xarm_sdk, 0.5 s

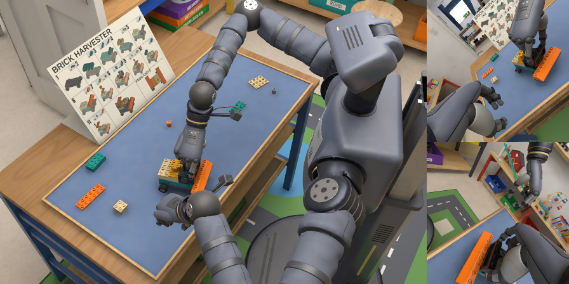R 439 50 858, 7 -5 -100, 3 100 -5, 39, tips 15 10 125, 15 82 125, 6 45 63, -10 42 56, -22 42 51. L 424 247 881, -1 0 -100, -90 43 0, 23, tips 15 -28 125, 23 -66 125, 6 -66 125, -10 -41 66, -21 -40 59. Base. Camera 191 772 1859, 17 -63 -76, -97 -25 0
right.set_servo_cartesian([438.7, 49.6, 857.9, -177.1, 4.0, 178.4])
right.set_gripper_position(341)
right.move_thumb(15.0, 10.1, 124.5)
right.move_index(14.8, 82.4, 125.4)
right.move_middle(6.1, 44.7, 62.7)
right.move_ring(-9.9, 42.0, 56.2)
right.move_little(-21.9, 42.3, 50.9)
left.set_servo_cartesian([423.6, 247.5, 880.7, 179.7, -0.1, -115.4])
left.set_gripper_position(203)
left.move_thumb(15.1, -27.7, 124.5)
left.move_index(23.4, -65.8, 124.9)
left.move_middle(6.2, -65.5, 125.2)
left.move_ring(-10.1, -40.6, 66.0)
left.move_little(-21.1, -39.5, 59.4)
base.move(0.0, 0.0, 0.0)

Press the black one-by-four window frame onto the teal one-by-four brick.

right.set_servo_cartesian([444.5, 49.0, 851.3, -177.1, 2.2, 179.1])
right.set_gripper_position(204)
right.move_thumb(17.2, 36.8, 120.4)
right.move_index(17.4, 55.6, 120.5)
right.move_middle(6.1, 44.7, 62.6)
right.move_ring(-10.4, 41.5, 56.9)
right.move_little(-21.5, 42.3, 50.7)
left.set_servo_cartesian([423.5, 247.3, 880.8, 179.7, -0.1, -115.4])
left.set_gripper_position(204)
left.move_thumb(15.3, -27.7, 124.5)
left.move_index(23.4, -65.8, 125.0)
left.move_middle(6.3, -65.2, 125.1)
left.move_ring(-10.2, -40.3, 65.5)
left.move_little(-21.5, -39.5, 58.8)
